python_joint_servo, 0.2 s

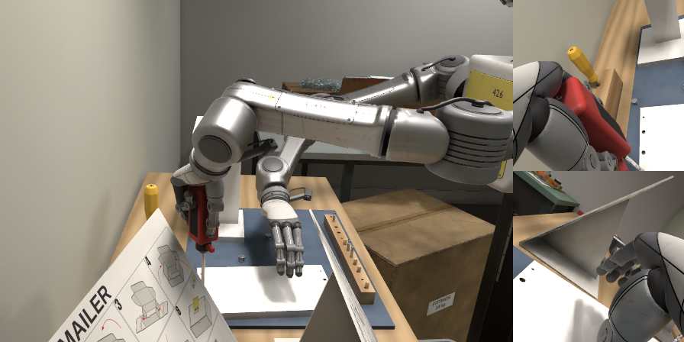R joints 70 22 -89 68 -18 26 85, 611 192 66, 1 47 -88, -1 88 47, 98, tips 9 -6 132, 25 109 135, 7 108 136, -11 109 131. L joints 80 51 -67 60 116 -65 -38, 790 256 201, -8 -5 -100, -50 86 0, 35, tips 14 -25 133, 26 -76 135, 5 -76 135, -11 -47 60. Torso joints 683. Base. Camera 805 1023 590, -13 -93 -35, -99 12 6
right.servo_j([1.214, 0.386, -1.560, 1.179, -0.318, 0.448, 1.489])
right.gripper.move(0.098)
right.move_thumb(0.009, -0.006, 0.132)
right.move_index(0.025, 0.109, 0.135)
right.move_middle(0.007, 0.108, 0.136)
right.move_ring(-0.011, 0.109, 0.131)
left.servo_j([1.388, 0.881, -1.171, 1.044, 2.018, -1.142, -0.666])
left.gripper.move(0.035)
left.move_thumb(0.014, -0.025, 0.133)
left.move_index(0.026, -0.076, 0.135)
left.move_middle(0.005, -0.076, 0.135)
left.move_ring(-0.011, -0.047, 0.060)
torso.move(0.683)
base.move(0.000, 0.000, 0.000)

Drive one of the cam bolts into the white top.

right.servo_j([1.168, 0.369, -1.527, 1.149, -0.309, 0.471, 1.440])
right.gripper.move(0.104)
right.move_thumb(0.007, -0.018, 0.129)
left.servo_j([1.384, 0.867, -1.167, 1.016, 2.020, -1.150, -0.685])
left.gripper.move(0.021)
left.move_thumb(0.021, -0.072, 0.112)
left.move_index(0.023, -0.051, 0.127)
left.move_middle(0.005, -0.050, 0.124)
torso.move(0.682)
